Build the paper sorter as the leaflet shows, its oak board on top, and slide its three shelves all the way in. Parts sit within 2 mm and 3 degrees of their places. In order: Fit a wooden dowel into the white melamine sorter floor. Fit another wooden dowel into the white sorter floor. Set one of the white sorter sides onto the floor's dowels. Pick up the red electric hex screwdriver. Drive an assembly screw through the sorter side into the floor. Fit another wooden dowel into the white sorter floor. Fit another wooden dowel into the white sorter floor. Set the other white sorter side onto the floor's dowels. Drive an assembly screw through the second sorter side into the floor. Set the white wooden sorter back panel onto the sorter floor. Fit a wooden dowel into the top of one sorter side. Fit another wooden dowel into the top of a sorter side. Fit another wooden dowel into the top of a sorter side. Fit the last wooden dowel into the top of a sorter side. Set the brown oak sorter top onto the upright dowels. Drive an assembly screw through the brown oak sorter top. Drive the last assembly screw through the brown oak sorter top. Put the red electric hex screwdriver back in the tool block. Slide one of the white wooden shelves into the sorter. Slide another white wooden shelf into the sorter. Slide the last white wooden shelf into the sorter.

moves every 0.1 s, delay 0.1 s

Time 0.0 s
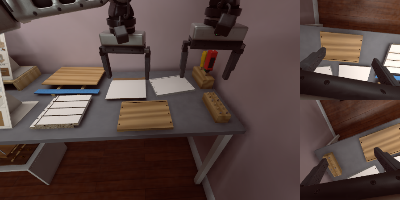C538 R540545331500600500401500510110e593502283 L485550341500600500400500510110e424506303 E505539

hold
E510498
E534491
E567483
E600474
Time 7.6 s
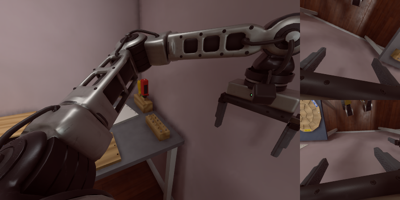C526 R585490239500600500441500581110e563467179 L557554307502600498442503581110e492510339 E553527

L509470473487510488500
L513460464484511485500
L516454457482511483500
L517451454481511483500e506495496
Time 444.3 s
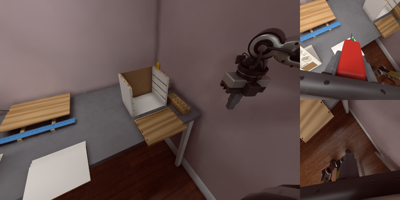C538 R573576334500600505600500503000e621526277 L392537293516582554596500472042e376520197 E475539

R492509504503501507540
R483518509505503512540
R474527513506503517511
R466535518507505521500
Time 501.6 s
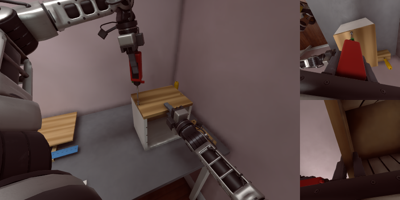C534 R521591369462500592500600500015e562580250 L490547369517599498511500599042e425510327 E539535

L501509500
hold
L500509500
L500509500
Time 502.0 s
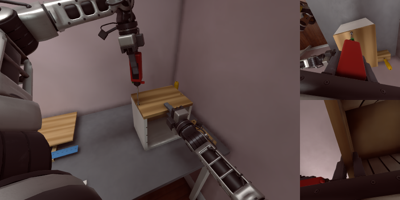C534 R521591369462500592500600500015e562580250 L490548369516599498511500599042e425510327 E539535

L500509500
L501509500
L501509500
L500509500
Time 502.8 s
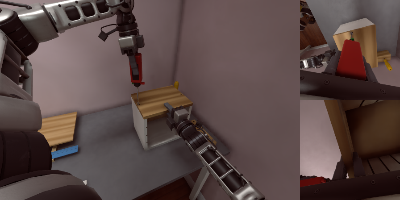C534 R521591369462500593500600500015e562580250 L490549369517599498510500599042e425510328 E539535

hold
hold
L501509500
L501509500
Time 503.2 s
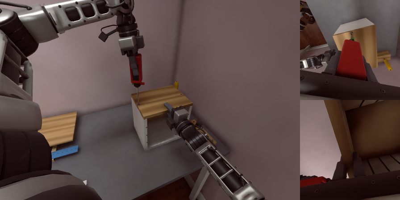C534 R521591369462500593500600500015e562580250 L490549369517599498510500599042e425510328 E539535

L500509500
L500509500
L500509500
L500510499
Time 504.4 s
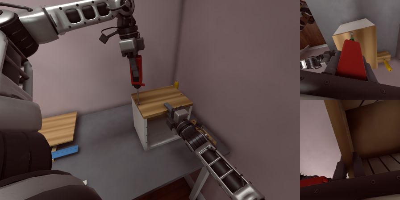C534 R521591369462500593500600500015e562580250 L491551369516599499509500600042e425511328 E539535

hold
L500510499
hold
hold
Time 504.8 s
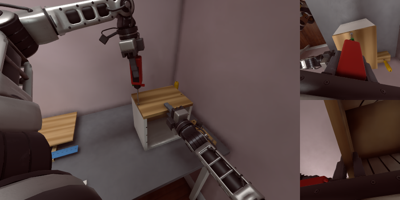C534 R521591369462500593500600500015e562580250 L490551369517599499509499600042e424511328 E539535

L500509500
hold
hold
L501508499
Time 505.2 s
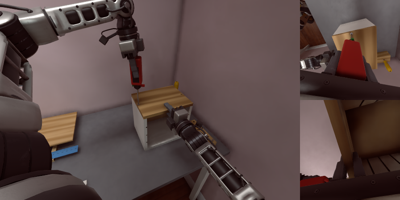C534 R521591369462500593500600500015e562580250 L490552369517599499509500600042e424511328 E539535

hold
hold
L500508499
L500509499
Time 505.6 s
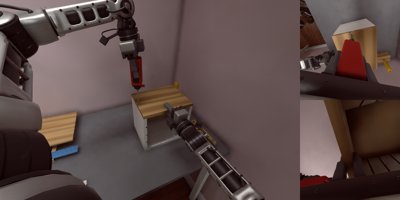C534 R521591369463500593500600500015e562581250 L491552369517599499508499600042e424511328 E539535

L500510499
hold
hold
L500511499
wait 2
L500508499
L500504499499504500500
L500496499499503500500
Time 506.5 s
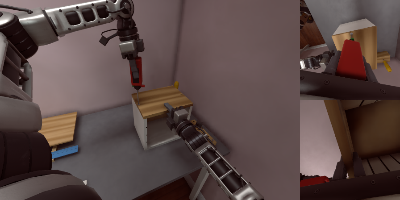C534 R521591369463500593500600500015e562581250 L490552369517599499509499600042e424512328 E539535

L500489499499502500500
L501485498500501500500
L501483497500500500500
hold
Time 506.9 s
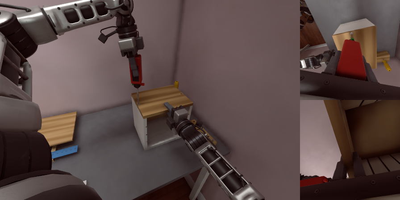C534 R521591369462500593500600500015e562580249 L490549368517599499509499600042e424511327 E539535

hold
hold
hold
R500500499500499500530
hold
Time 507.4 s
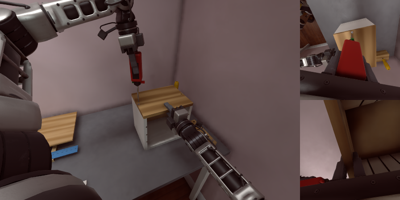C534 R521591369462500593500600500015e562580250 L491548368517599499508499600042e425510327 E539535

hold
hold
L500498500
R502500495 L500493500
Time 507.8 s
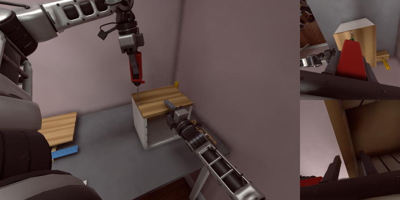C534 R521591369462500592500600500045e563580250 L491548368517599499508499600042e425510327 E539535

R505500488 L500488499
R510501477 L501484498499502497500
R514500469 L503483498499504494500
R516497465499501499500 L509486496499508490500
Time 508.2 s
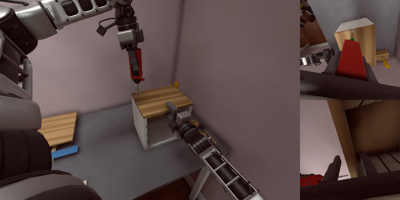C534 R523591363462500592500600500045e567584245 L491544368519598499509500600042e425509327 E539535

R516494465498501497500 L516490494498511485500
R518488465495501493500 L524495493497513479500
R521482465492502490500e536494476 L531498493497513475500
R527478461488503486500 L535501493499511473500
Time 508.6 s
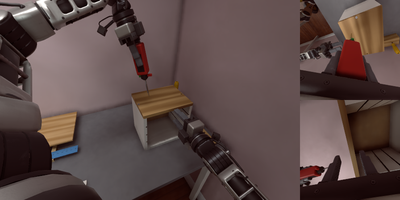C534 R530589348463506593506600496045e579588231 L497540366539592491524499597042e423512327 E539535

R533478456486503483500 L537502493500509472500
R536479452485502482500 L538504494501505470500
R537482451484502482500 L539505495501502470500
R539483450483501482500e540452478 L539506496502497470500
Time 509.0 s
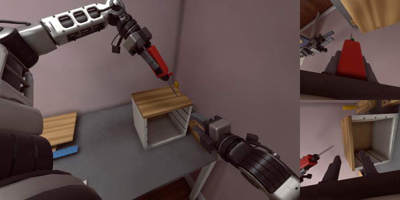C534 R543579329472532591527593476045e599577222 L513541363571568483534488593042e420520327 E539535

R540484449482500482500 L539506497503492471500
R540485448482499482500 L539507498504487473500
R540486448482498482500 L539509500505482476500
R541487448481498483500 L538512502504477481500
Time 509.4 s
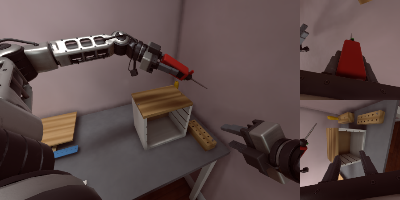C534 R560572307485559579549574454045e614556210 L530544362594533493516473595042e417527327 E539535

R542488447481498484500 L537515503503474486500
R542489446481497485500 L535517502501472492500e530502517
R542490446480496485500 L534519501499471497500
R543492445479496486500 L532522501497471504500
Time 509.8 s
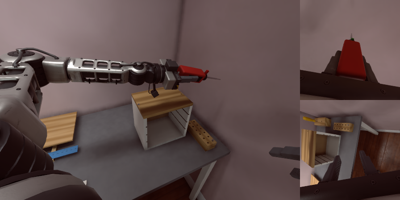C534 R577568284499580560565546440045e619541195 L546550363594512531474469592042e425531331 E539535

R543495446480496487500 L531524501494472508500
R539500451481496489500 L530525499491475513500e571482513
R532505458483496490500 L528526497488479517500e570479505
R521509472487497493500 L526526496485484520500e564480498
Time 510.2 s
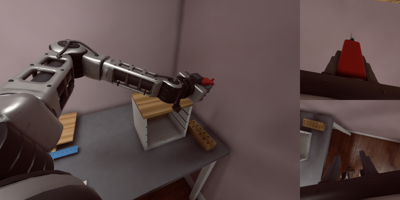C534 R594566261513593535575514435045e618534180 L559561364572526564442471577042e451526339 E539535

R511510486492498496500 L525526494483488521500e558484493
R504507495496500498500 L524525492481492521500e551489490
L523524491479496520500e545497489
R500500500 L521523490478500519500e541502488
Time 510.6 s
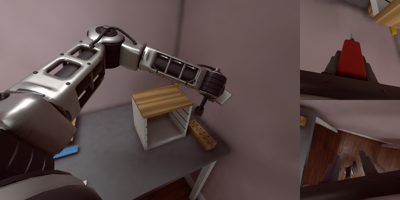C534 R600569253518596523577500436045e617534176 L570572362545561565437470572042e477519336 E539535

L520523490477504517500
L519522490477507515500
L517520490477508514500
L514518491479509511500
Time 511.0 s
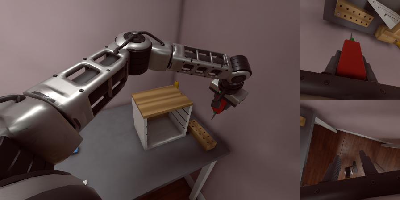C534 R600569253519596523577500436045e617534176 L579582357526589538448480583042e493523331 E539535

L510515493482509508500
L505510496488507505500
L502505498493505503500
L500502500497502501500
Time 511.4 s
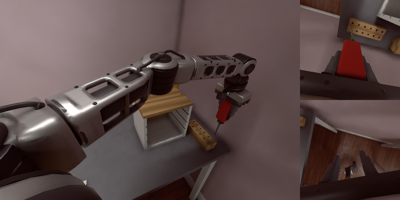C534 R600569253519596523577500436045e617534176 L584589354516598509461498592042e508532322 E539535

hold
L500499501500500500500
hold
hold
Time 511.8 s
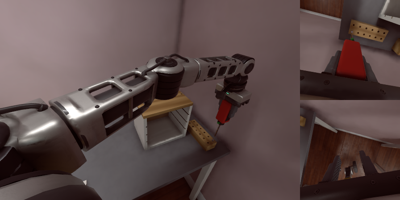C534 R600569253519596523577500436045e617534176 L584590354515599506462500593042e510533320 E539535

L500501500
L500504500
L500509501
L500512501
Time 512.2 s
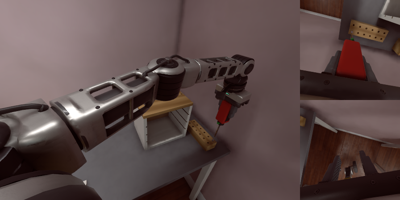C534 R600569253519596523577500436045e617534176 L584591354515599506463500593042e510533320 E539535

L500511500
L500507501
hold
L500500500
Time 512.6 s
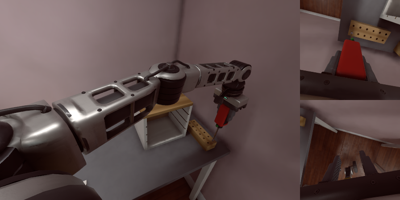C534 R600569253519596523577500436045e617534176 L584596354515599506463500593042e511536319 E539535

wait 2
L500499500
L500501500
L500502500
L500503500
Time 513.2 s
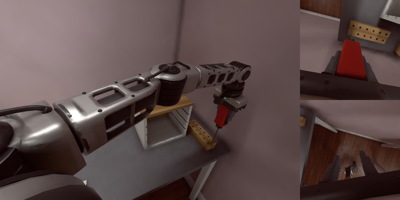C534 R600569253519596523577500436045e617534176 L584597354515599506463500593042e511536319 E539535

L500503500
L500504500
L500504500
L500504500
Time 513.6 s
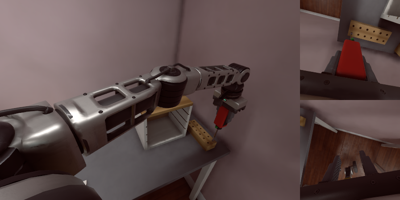C534 R600569253519596523577500436045e617534176 L584598354515599506462500593042e512537318 E539535

hold
L500504499
hold
hold
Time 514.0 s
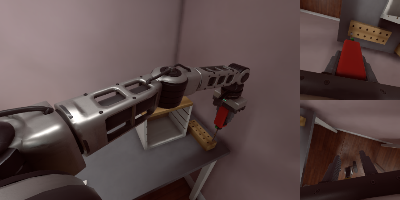C534 R600569253519596523577500436045e617534176 L584598354516599506462500593042e512538318 E539535

hold
L500502500
L500499500
L500494500
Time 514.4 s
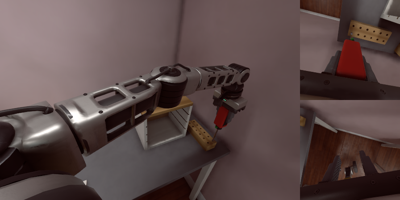C534 R600569253519596523577500436045e617534176 L584598354516599506462500593042e512538318 E539535

L500488500
L500479500
L500474500
L500473500
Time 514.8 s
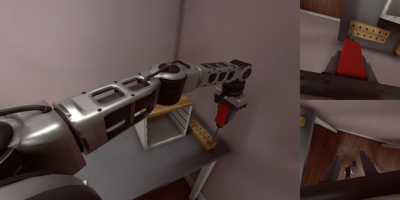C534 R600569253519596523577500436045e617534176 L584594354515599506463500593042e511535319 E539535

L501475500
L500481500
L500487500
hold
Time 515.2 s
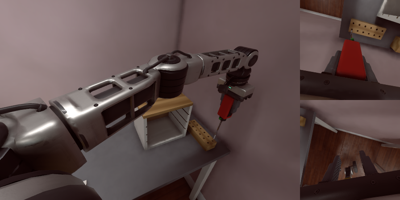C534 R600569253519596523577500436045e617534176 L584584354515599506463500593042e511530319 E539535

L500497500
hold
hold
L500495500
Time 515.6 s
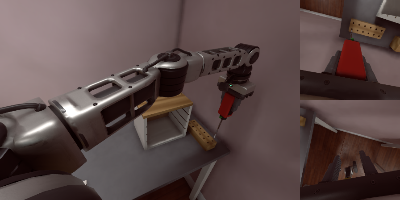C534 R600569253519596523577500436045e617534176 L584583354515599506463500593042e511530318 E539535

L500491500
L497487498e494490505
L493487495e487488512
L485491491e474487521
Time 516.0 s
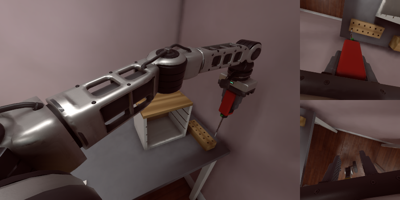C534 R600569253519596523577500436045e617534176 L583579354515599506462500593042e510528319 E539535

L478496485
L469499479
L464499476
L466499477
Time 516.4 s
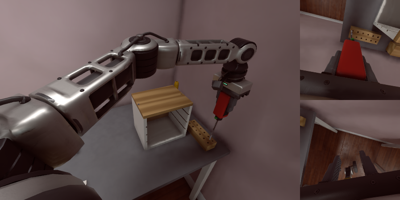C534 R600569253519596523577500436045e617534176 L573578347516599506462500593042e496523329 E539535

L472499480
L480499487
L488498493
L495498496
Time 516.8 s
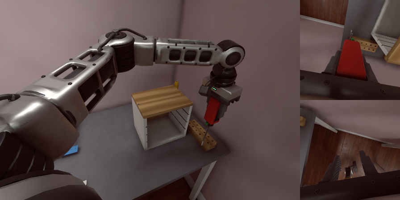C534 R600569253519596523577500436045e617534176 L562578340515599506462500593042e482522335 E539535

hold
hold
hold
B505500500
B517500500
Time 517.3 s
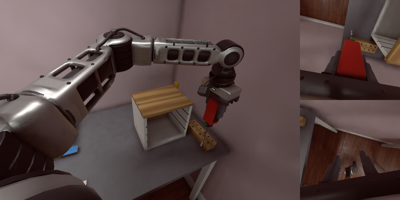C534 R600569253519596523577500436045e617534176 L561578339515599506462500593042e481521336 E539535

L501500501 B531500501
B537500501
B532500501
B517500500
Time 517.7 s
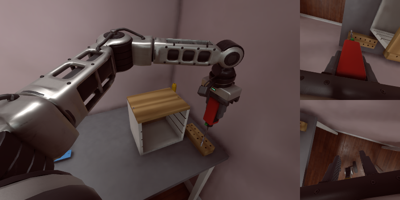C534 R600569253519596523577500436045e617534176 L561578339515599506462500593042e480521335 E539535

hold
hold
hold
hold
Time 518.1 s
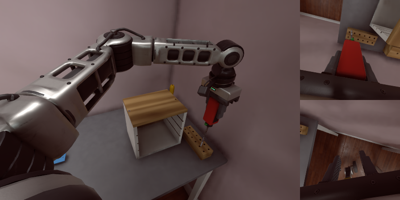C534 R600569253519596523577500436045e617534177 L561578339515599506463500593042e481522336 E539535

hold
hold
R499495500502500501500 L501495496500499500500
R498488502504501502500 L503490493500498500500
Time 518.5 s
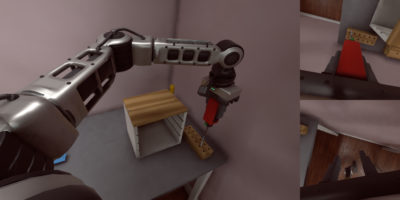C534 R600569253519596523577500436045e617534176 L561578339515599506463500593042e481522336 E539535

R493479507507502503500 L504479488500497500500
R486473514510502505500 L504469485500495500500
R476474524512503507500 L503459487500494500500
R468478532514503509500 L500452492500493500500
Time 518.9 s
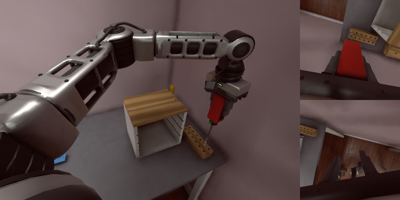C534 R597561256515594532575510435045e617532177 L563570335515599507458500591042e482518334 E539535

R463486538515503510500 L495448500500492500500e499474492
R461492539515503510500 L491448507500492500500e497474492
R460498539515503511500 L487451514500492500500e495477493
R460502539515502511500 L485454519500492500500
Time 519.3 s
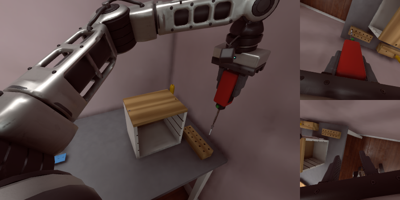C534 R582554272505586551569534436045e619532189 L561548334514599508448500585042e482507331 E539535

R461505539514502511500 L482456524500492500500
R461507539514502511500 L481459528500493500500
R462509539514502512500e494519532 L479465533500492500500
R462511538514501512500 L477471537500492500500
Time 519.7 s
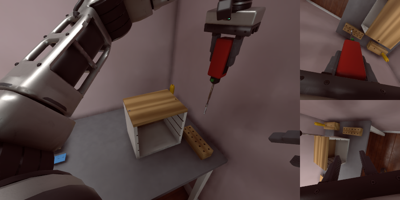C534 R565556289494573568560557444045e618538205 L554529344513599509438501579042e480500329 E539535

R463513537514501512500 L475479541501492500500
R464515537513501513500 L475488543501492500500
R464516537513501513500 L476500544501492500500
R465518536513500512500 L478511542500492500500
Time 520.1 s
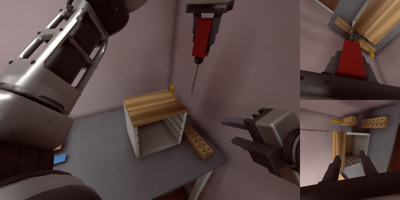C534 R549562306483556581546577456045e613550218 L544521362512599511429501571042e479498328 E539535

R466520535513500513500 L482520536500493500500e497509505
R468522534513499513500 L487522528501495500500e495509505
R469524533512499513500 L492517517501496500500e496508504
R470526532512499513500 L495511509e497505503
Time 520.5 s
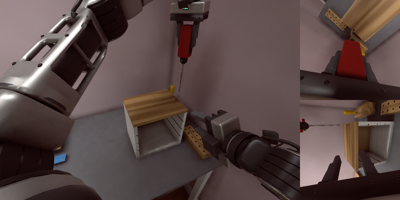C534 R534569321473536589530591472045e602569227 L536528378511599512423501563042e477502330 E539535

R472530531512498513500 L498505504500499500500
R475532529512498513500
R481532524511498512500
R487530517509498510500 L500498499
